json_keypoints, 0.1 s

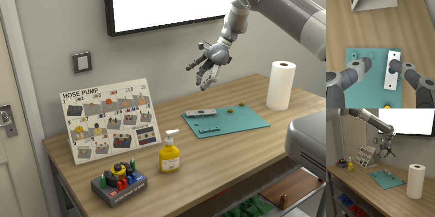R 728 38 1020, 10 47 -88, 98 -21 0, 32, tips 0 -28 176, 30 125 157, 0 27 178, -30 124 157. Base. Camera -307 716 1535, 80 -38 -46, -44 -90 -1
{"arm": {"points": [716.2, -18.3, 1125.8, 702.4, 43.0, 1020.4, 753.1, 32.4, 1020.3], "thumb": [0.0, -28.5, 175.6], "index": [30.3, 124.6, 157.0], "middle": [0.0, 26.6, 178.3], "ring": [-30.3, 124.3, 157.2]}, "base": [0.0, 0.0, 0.000]}

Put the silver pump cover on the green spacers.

{"arm": {"points": [738.4, -50.7, 1093.8, 728.5, 12.6, 989.1, 778.8, -0.3, 989.4], "thumb": [0.0, -27.9, 175.5], "index": [30.3, 124.1, 157.5], "middle": [0.0, 26.1, 178.2], "ring": [-30.3, 124.4, 157.2]}}
